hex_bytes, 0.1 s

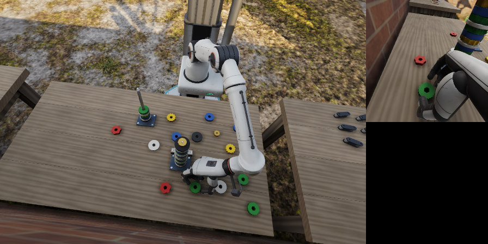R 90 824 125, -20 90 -38, -89 0 46, 33, tips 22 29 161, 22 105 163, 9 62 105, -14 57 94, -30 56 84. Base. Camera 853, 3 87 49, 100 -4 0

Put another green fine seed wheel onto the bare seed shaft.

800800800800800800C24800800800800800800800800800800800800800800800800800800
